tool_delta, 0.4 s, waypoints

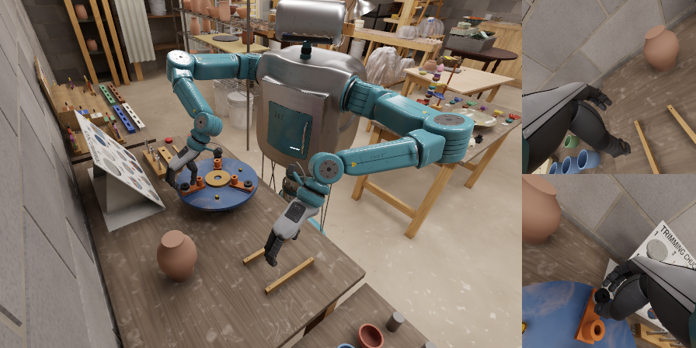R -240 581 689, 0 100 1, -91 0 -43, 35, tips 15 22 125, 23 72 126, 6 72 125. L 73 535 403, 0 100 1, 65 -1 76, 78, tips 15 0 124, 24 -93 125, 6 -93 125. Base. Camera 706, 2 61 79, 100 -3 0

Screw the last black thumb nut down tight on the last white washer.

R500500500500500405501t500500500i500500500m500500500 L500500500500500500501t500500500i500500500m500500500 B500500500
